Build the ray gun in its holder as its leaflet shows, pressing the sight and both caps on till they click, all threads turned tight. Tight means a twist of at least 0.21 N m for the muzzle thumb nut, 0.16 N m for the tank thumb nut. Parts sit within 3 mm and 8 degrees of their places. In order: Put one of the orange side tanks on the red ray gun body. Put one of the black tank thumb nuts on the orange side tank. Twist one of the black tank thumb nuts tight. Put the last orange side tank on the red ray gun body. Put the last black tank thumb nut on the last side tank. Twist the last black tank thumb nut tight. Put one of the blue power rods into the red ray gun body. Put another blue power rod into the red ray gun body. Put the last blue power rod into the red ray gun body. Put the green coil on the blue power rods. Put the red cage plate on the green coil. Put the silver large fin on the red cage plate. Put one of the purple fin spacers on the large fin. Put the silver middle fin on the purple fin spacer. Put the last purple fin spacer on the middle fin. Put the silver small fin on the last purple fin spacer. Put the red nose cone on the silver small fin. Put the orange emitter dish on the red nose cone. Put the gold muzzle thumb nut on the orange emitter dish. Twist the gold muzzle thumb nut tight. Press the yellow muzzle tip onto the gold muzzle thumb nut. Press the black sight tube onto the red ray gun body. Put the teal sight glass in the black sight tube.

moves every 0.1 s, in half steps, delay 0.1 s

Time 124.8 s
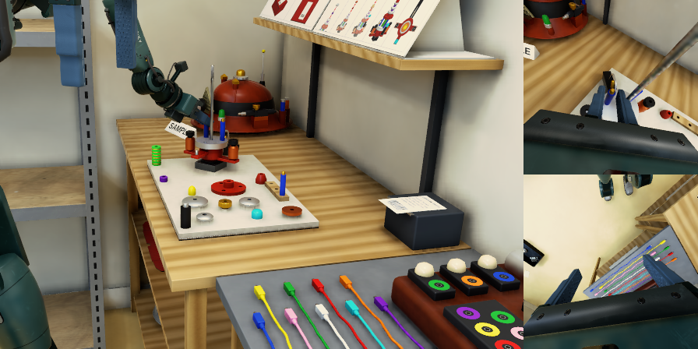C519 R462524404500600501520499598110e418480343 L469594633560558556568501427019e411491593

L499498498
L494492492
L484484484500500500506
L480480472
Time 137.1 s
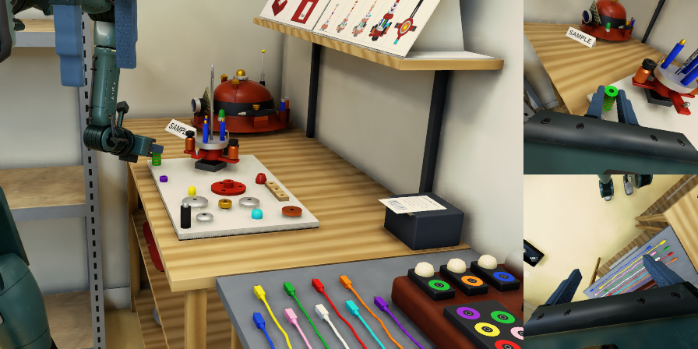C519 R462524404500600501520499598110e418480343 L436611628544535583588501453023e417516592

L506438501
L513414500
L526400500
L537396501e448404499
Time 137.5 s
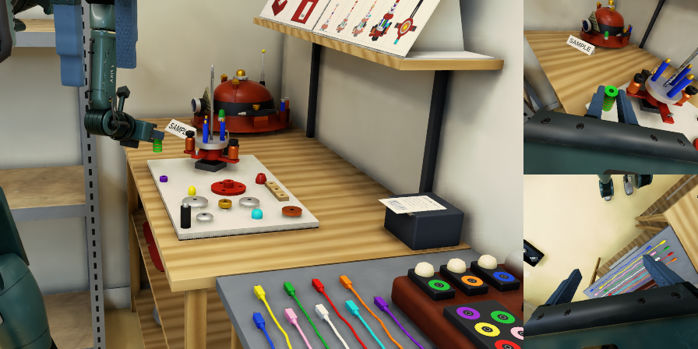C519 R462524404500600501520499598110e418480343 L438597628544535583588501453023e412500594

L543394501e447408492
L541394503e446412485
L541394503
L544394500
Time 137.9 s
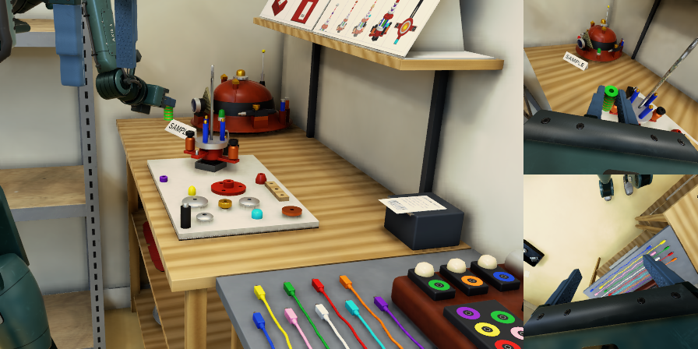C519 R462524404500600501520499598110e418480343 L446575628543535583588501453023e400481591

L547396500
L552402501
L561404502
L562412500
